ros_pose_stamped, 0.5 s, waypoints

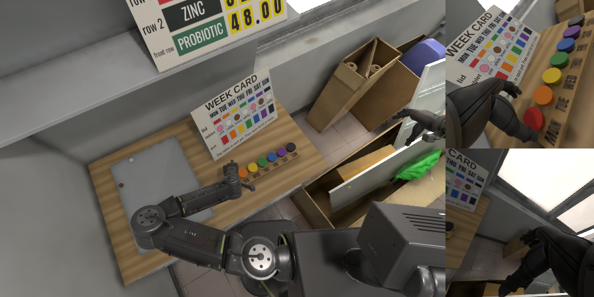R 419 -314 372, 0 0 -100, 100 0 0, 81, tips 13 -10 103, 18 89 104, 3 90 105, -11 90 102, -24 88 86. L 384 240 89, 0 0 -100, -100 6 0, 71, tips 12 3 104, 20 -80 105, 5 -81 105, -9 -34 53, -19 -33 48. Base. Camera 122 282 1009, 39 0 -92, -6 -100 -3
right_pose: {position: {x: 0.4190, y: -0.3139, z: 0.3719}, orientation: {x: -0.708, y: -0.707, z: 0.001, w: 0.001}}
right_gripper: {position: 0.0806}
right_thumb: {thumb_x: 0.0126, thumb_y: -0.0104, thumb_z: 0.1033}
right_index: {index_x: 0.0177, index_y: 0.0890, index_z: 0.1043}
right_middle: {middle_x: 0.0033, middle_y: 0.0896, middle_z: 0.1053}
right_ring: {ring_x: -0.0105, ring_y: 0.0899, ring_z: 0.1022}
right_little: {little_x: -0.0237, little_y: 0.0879, little_z: 0.0858}
left_pose: {position: {x: 0.3835, y: 0.2402, z: 0.0887}, orientation: {x: 0.686, y: -0.728, z: 0.001, w: 0.001}}
left_gripper: {position: 0.0709}
left_thumb: {thumb_x: 0.0123, thumb_y: 0.0028, thumb_z: 0.1043}
left_index: {index_x: 0.0199, index_y: -0.0803, index_z: 0.1053}
left_middle: {middle_x: 0.0053, middle_y: -0.0813, middle_z: 0.1052}
left_ring: {ring_x: -0.0086, ring_y: -0.0343, ring_z: 0.0528}
left_little: {little_x: -0.0186, little_y: -0.0328, little_z: 0.0479}
base: {forward: 0.0000, left: 0.0000, turn_left: 0.000}

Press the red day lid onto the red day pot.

right_pose: {position: {x: 0.4192, y: -0.3140, z: 0.3716}, orientation: {x: -0.708, y: -0.707, z: 0.001, w: 0.001}}
right_thumb: {thumb_x: 0.0125, thumb_y: -0.0103, thumb_z: 0.1033}
right_index: {index_x: 0.0178, index_y: 0.0890, index_z: 0.1043}
left_pose: {position: {x: 0.4173, y: 0.2167, z: 0.1652}, orientation: {x: 0.686, y: -0.728, z: 0.000, w: 0.001}}
left_gripper: {position: 0.0701}
left_thumb: {thumb_x: 0.0123, thumb_y: 0.0019, thumb_z: 0.1041}
left_index: {index_x: 0.0199, index_y: -0.0809, index_z: 0.1053}
left_middle: {middle_x: 0.0053, middle_y: -0.0804, middle_z: 0.1051}
left_ring: {ring_x: -0.0086, ring_y: -0.0345, ring_z: 0.0544}
left_little: {little_x: -0.0178, little_y: -0.0329, little_z: 0.0493}
base: {forward: 0.0001, left: -0.0002, turn_left: 0.000}
